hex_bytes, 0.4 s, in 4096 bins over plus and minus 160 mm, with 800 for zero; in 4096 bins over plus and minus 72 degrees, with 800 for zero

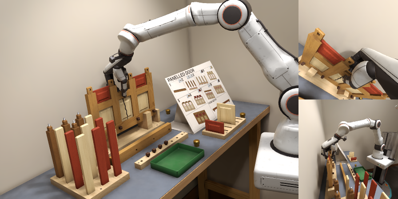R -174 370 1306, 11 99 12, -76 0 65, 17, tips 21 47 177, 33 85 178, 9 85 178, -14 58 81, -31 58 74. Base. Camera 610, -3 30 95, 99 11 0

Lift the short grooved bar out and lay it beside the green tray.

7757F34B1800800800FC78008008008008008008008008008038187E97F980C7F7800800800
